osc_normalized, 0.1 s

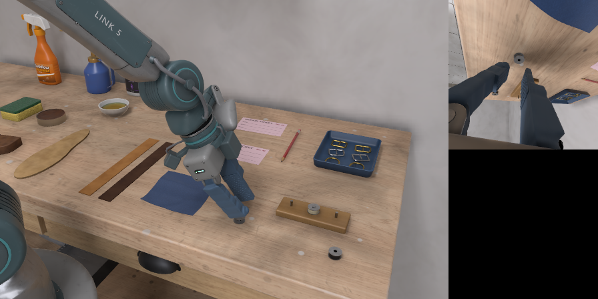R 446 16 50, 46 -8 -89, 56 80 22, 27. Camera 201 -551 493, 30 82 -49, 94 -35 -1

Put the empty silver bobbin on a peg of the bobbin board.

[0.001, 0.001, -0.005, 0.000, 0.000, 0.000, 0.40]
